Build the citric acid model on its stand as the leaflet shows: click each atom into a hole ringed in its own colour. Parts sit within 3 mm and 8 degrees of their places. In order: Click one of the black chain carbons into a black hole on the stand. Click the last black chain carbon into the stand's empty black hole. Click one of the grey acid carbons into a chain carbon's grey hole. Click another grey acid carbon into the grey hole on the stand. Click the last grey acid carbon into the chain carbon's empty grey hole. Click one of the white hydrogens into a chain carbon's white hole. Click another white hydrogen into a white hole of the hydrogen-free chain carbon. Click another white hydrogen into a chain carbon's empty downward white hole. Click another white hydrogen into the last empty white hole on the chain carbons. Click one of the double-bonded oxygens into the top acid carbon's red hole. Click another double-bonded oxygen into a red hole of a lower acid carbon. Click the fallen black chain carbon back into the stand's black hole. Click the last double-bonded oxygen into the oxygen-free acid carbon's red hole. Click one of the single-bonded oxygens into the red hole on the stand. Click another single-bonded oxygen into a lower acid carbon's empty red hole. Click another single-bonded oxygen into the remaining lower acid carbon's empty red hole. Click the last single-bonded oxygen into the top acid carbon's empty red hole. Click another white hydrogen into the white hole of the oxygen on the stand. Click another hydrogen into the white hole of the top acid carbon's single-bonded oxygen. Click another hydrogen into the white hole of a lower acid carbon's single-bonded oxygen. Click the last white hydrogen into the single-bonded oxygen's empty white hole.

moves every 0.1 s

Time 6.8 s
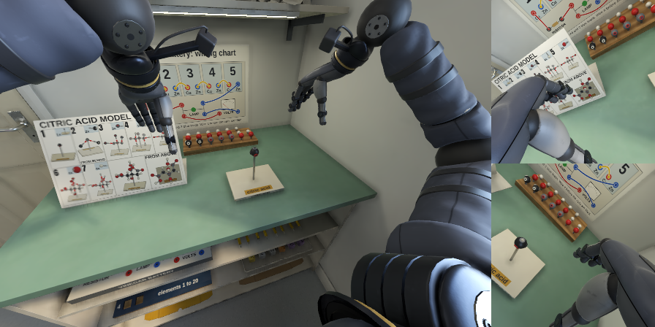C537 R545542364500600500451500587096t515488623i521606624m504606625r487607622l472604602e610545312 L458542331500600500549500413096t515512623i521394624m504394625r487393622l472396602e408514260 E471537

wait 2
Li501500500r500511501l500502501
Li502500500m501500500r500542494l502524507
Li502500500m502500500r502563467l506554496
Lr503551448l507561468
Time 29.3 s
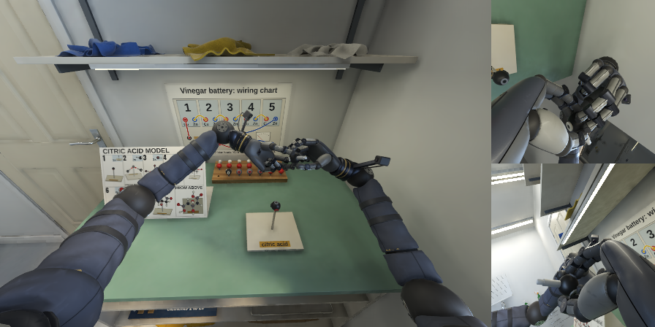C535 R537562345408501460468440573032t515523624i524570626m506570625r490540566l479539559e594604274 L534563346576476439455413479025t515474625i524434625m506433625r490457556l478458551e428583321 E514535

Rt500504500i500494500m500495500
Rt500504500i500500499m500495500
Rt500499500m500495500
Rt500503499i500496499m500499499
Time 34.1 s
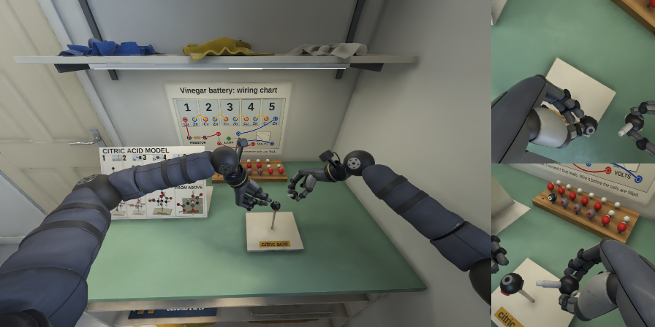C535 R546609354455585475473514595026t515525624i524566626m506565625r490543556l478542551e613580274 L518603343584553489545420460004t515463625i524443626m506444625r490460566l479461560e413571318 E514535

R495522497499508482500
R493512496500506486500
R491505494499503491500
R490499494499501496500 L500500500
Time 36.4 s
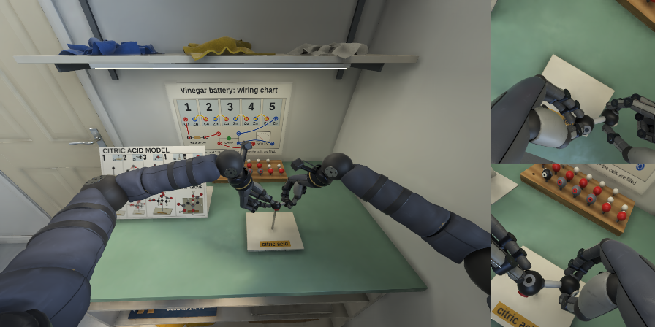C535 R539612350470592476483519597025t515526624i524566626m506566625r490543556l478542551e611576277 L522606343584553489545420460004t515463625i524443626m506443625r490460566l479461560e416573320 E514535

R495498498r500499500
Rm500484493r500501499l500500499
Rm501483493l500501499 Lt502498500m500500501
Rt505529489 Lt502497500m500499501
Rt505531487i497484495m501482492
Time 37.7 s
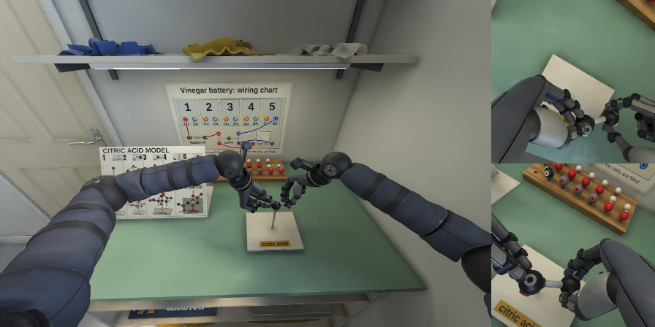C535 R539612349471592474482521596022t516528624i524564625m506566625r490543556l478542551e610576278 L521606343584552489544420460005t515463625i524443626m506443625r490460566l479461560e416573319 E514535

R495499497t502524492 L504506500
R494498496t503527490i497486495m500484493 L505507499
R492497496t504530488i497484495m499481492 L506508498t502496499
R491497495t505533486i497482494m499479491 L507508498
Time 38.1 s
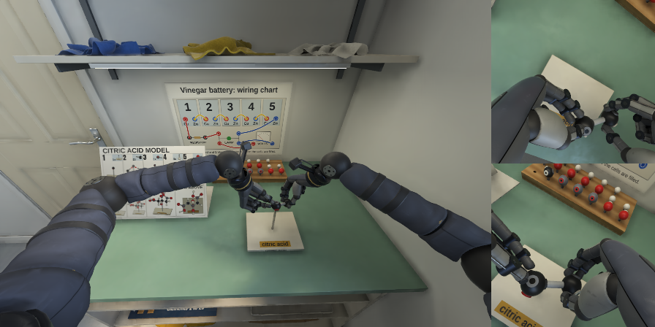C535 R538612349471592475483521596022t514529623i524564625m505567625r490543556l478542551e610575278 L521606343585552489544420460006t514464625i524443626m506443625r490460566l479461560e416573319 E514535

R491497495m500479490
Rm501478490 L507508497t503494499m501500500
Rt506532486m502479491
Lt503493498
R494498497 Lt503493498
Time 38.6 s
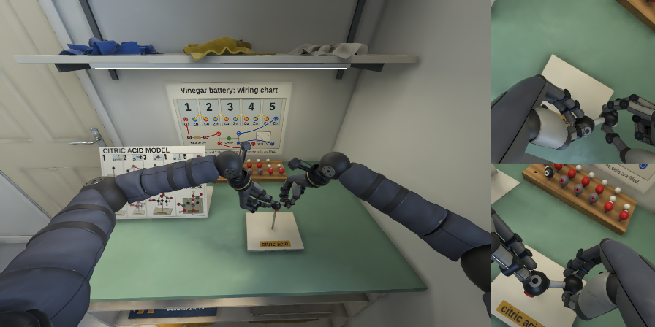C535 R538612349472593475484521596021t513531623i525563625m504569626r490543556l478542551e610575278 L521606343585552489544420460006t514465625i524443626m506443625r490460566l479461560e416574319 E514535

R496499498 L506506498t503492498
R498499499t506531487i496484494m501479491 L505504499
R500500501 L503503499t503492498
R502501502 L502502500m500501500
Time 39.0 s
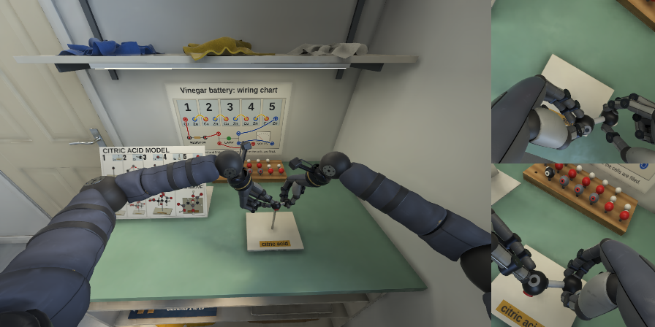C535 R538612349471592474483521596021t514530623i524564625m505568626r490543556l478542551e610576279 L521606343585552489544420460005t515463624i524443626m507443625r490460566l479461560e416573319 E514535

Rt505531487m500481492 L501502500
Lt503493498
Rt503524491i498488496m501485494
R502501501m501485494 Lt502494499
Rt502520493i498490496m501488495 L501502501t501494499m499502500
R501500501t500507498i499496499m500496499 L500500501
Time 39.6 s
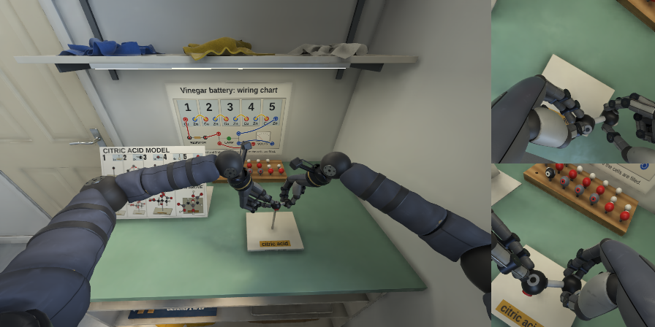C535 R538612349471592474482521596022t515529624i525564625m505568626r490543556l478542551e610576278 L521606343584552489544420460003t516462624i524443626m507444626r490460566l479461560e416573320 E514535

R500500501t500499500i499501500m499501500 L499499501
Rt500498500i499502500m499502500 L499499501t500498499m500500499
R500500500t500498500i499503500m499504500 Lt498504501m500499500
Rt500498500i500504500m500504500 Lt498506501
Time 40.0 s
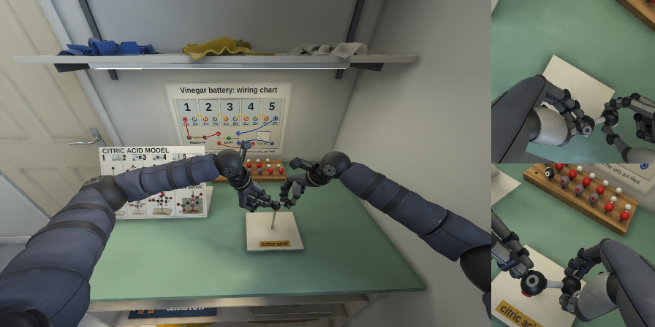C535 R538612349471592474482521596028t514526624i524567625m504570626r490543556l478542551e610576278 L521605343584553489545420460000t517458623i524443626m506445625r490460566l479461560e415573319 E514535

Rt500492500i500509500m501506500r500498504l501498502
Rt500493500i500507500m502503499l500499503
Rt501495500r500498507l501498506
R500499500r500500504l500499504 L499499500
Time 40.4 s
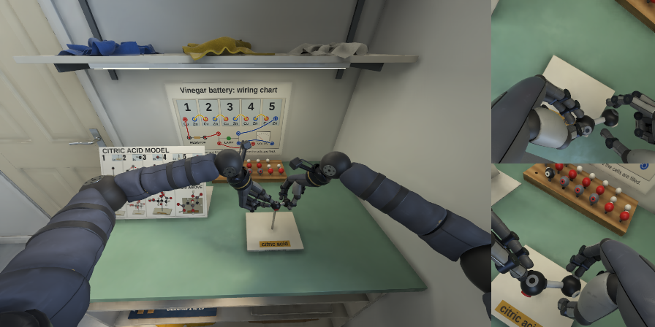C535 R538612349471592474482521596040t514519624i524574625m505575625r490541559l478541553e610576278 L521605343584553489545420460004t515463624i524443626m506444625r490460566l479461560e415573319 E514535

R502491502r500500504 L494496500
R506483505r500500502l500500502 L489493501
R509482507502498498500r500500502 L488492501
R513486510503496494500t500499500i500501500m501501500r500500502l500500502 L491494501
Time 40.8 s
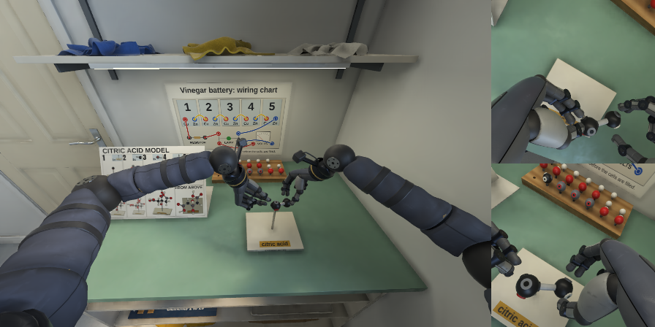C535 R540607351471592475482521596041t515519624i524575625m506575625r490541564l478540557e610573279 L518603343584553489545420460004t515463624i524443626m506444625r490460566l479461560e412572318 E514535

R523494517505493489500
R533502525508491486500r500499501
R541511530509490484500l501500501
R543515532509489483500e497494503 L501501500
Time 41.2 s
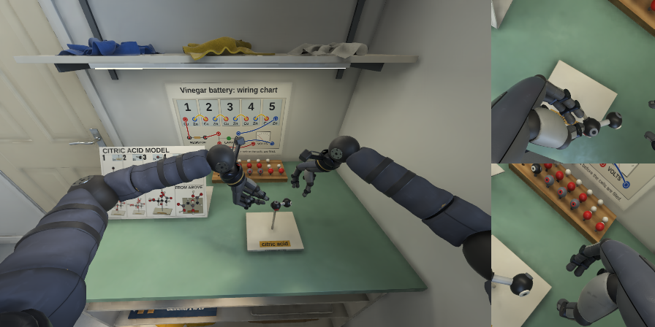C535 R554607361493598482473515595043t515518624i524575625m507575625r490540566l478539559e609569281 L516602344584553489545420460004t515463624i524443626m506444625r490460566l479461560e411571318 E514535

R541516530509490483500e496496504 L501501499
R536516526508491485500e496498504 L501501499
R530514522506492487500
R525511518505494490500
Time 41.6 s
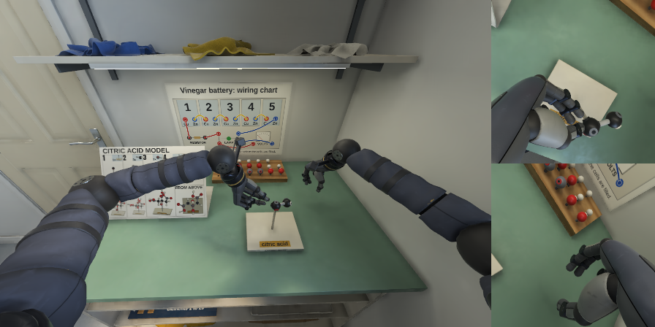C535 R571614373517598494462512592043t515518624i524575625m507575625r490540566l479539560e607568283 L516603343584553489545420460004t515463624i524443626m506444625r490460566l479461560e412572318 E514535

R518508512504496493500
R511506507503497495500
R505503504
R501501501501500499500
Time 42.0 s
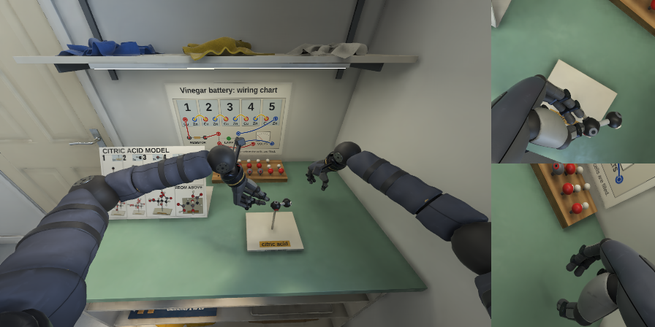C535 R577617378525597499459512590043t515518624i524575625m507575625r490540566l479539560e606569283 L516603343584553489545420460004t515463624i524443626m506444625r490460566l479461560e412572318 E514535

hold
hold
hold
B500500507
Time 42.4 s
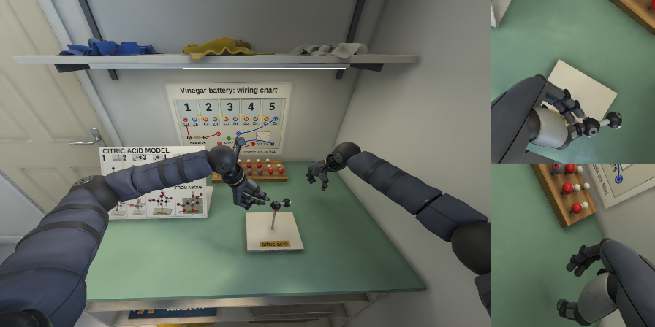C535 R577617378525597499459511591043t515518624i524575625m507575625r490540566l479539560e606569283 L516603343584553489545420460004t515463624i524443626m506444625r490460566l479461560e412572318 E514535

B500500520
B500500536
R497499501 L497500501 B500500548
B500500558
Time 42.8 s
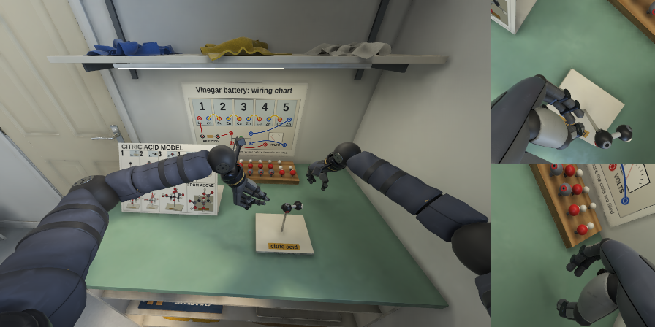C535 R577617378525597499459511591043t515518624i524575625m507575625r490540566l479539560e604569285 L516603343584553489545420460004t515463624i524443626m506444625r490460566l479461560e409572316 E514535

R498499500 L498500500 B500500566
R499499500 B500500572
L499499499 B500500574
R499500500 B500500573
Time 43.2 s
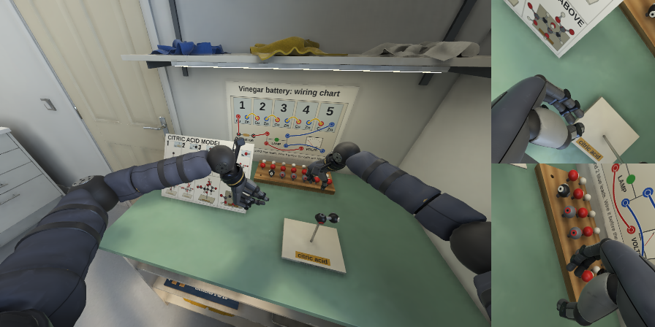C535 R577617378525597499459511591043t515518624i524575625m507575625r490540566l479539560e605569283 L516603343584553489545420460004t515463624i524443626m506444625r490460566l479461560e411572318 E514535

B500500570
B500500564
B500500555
B500500543
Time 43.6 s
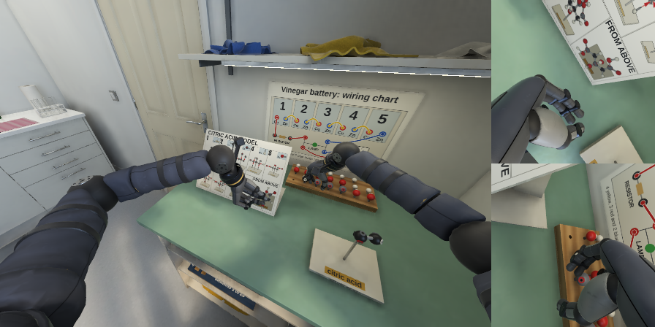C535 R577617378525597499459511591043t515518624i524575625m507575625r490540566l479539560e604569285 L516603343584553489545420460004t515463624i524443626m506444625r490460566l479461560e410572316 E514535

R502500499 L502500499 B500500530
B500500516
R503500498 L503500500
hold
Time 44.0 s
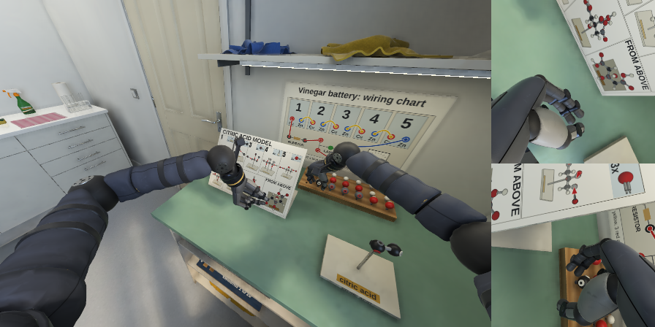C535 R577617378525597499459512591043t515518624i524575625m507575625r490540566l479539560e606569283 L516603343584553489545420460004t515463624i524443626m506444625r490460566l479461560e412572318 E514535

hold
hold
hold
R501500502502497498500
